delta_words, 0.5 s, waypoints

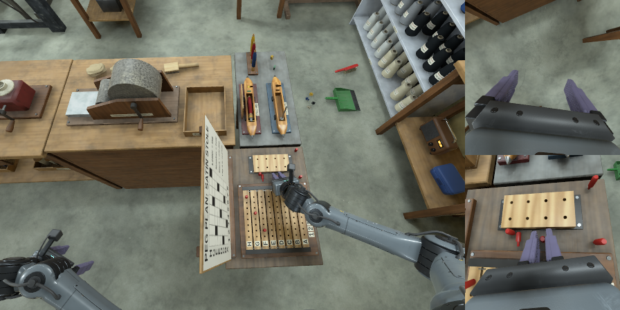R 191 867 252, -12 78 62, 98 0 20, 17. L -516 765 -56, 3 99 11, 89 3 -45, 94. Base. Head -12 68. Camera 888, 0 93 37, 100 0 0

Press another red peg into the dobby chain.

R left 1 up 18 near 1 close 16 B500500500
